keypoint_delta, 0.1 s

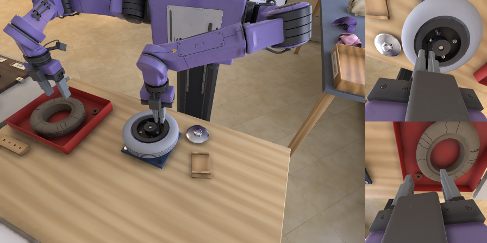R -429 466 563, 0 100 0, -98 0 21, 56. L -67 497 476, 0 100 0, -99 0 16, 8. Base. Camera 637, 1 73 68, 100 -2 0

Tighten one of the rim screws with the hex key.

R500500500 L499500502509500499493500502 B500500500
